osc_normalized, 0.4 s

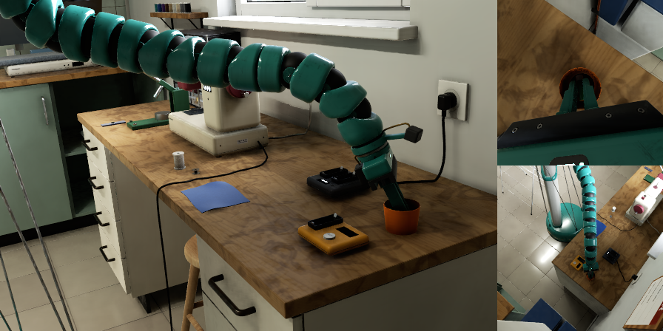R 145 -947 40, 2 -43 -90, -100 -5 0, 12. Camera -862 -997 464, 90 32 -31, 31 -95 -7

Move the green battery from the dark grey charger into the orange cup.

[-0.001, 0.005, -0.029, 0.000, 0.000, 0.000, 0.99]
